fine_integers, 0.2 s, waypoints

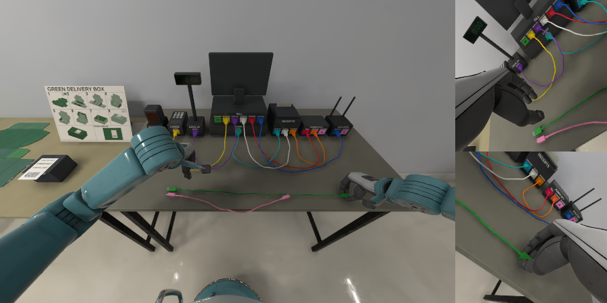R 421 -432 15, 0 -4 -100, 100 -4 0, 13, tips 15 32 125, 21 60 126, 4 60 126. L 444 121 129, 0 4 -100, -100 -2 0, 26, tips 16 -26 125, 21 -67 125, 4 -68 125. Base. Head 0 46. Camera 147 0 520, 70 0 -72, 0 -100 0
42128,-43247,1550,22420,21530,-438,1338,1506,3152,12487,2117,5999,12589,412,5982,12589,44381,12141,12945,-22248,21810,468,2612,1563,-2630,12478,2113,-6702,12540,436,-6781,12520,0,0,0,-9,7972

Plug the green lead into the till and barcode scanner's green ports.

42025,-43247,1949,22432,21538,-459,0,1706,4752,11888,2017,5099,12189,412,5582,12289,44381,12042,12745,-22247,21809,473,2597,1546,-2635,12480,2109,-6696,12542,414,-6835,12497,17,0,-1,5,7967
